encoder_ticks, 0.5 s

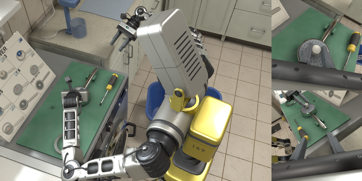R joints 45 63 -34 74 -57 80 -74, 503 -332 996, 25 81 -54, 96 -30 0, 54. L joints 56 26 -64 91 -116 46 -5, 545 -35 930, 40 -69 -60, -86 -51 0, 25. Torso joints 412. Base. Camera -57 604 1996, 26 -57 -78, -89 -46 3
2560,2764,1664,2895,1394,2957,1211,54,2690,2339,1321,3078,730,2574,1986,25,412,0,0,2048

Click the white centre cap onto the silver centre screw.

2560,2764,1664,2895,1394,2957,1211,54,2677,2337,1316,3067,727,2558,1974,0,412,0,0,2048
